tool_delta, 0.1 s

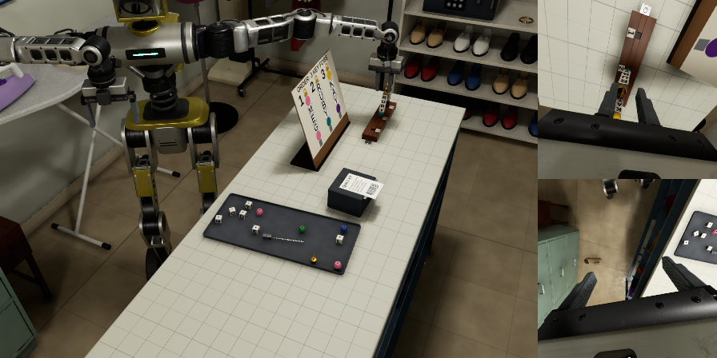R -453 781 1199, 0 100 0, 100 0 6, 110. L 376 962 1638, 1 100 0, -92 1 39, 30. Base. Camera 1113, -2 64 77, 100 4 0

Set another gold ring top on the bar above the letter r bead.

R500502500500500500500 L499500508498501456499 B500500500
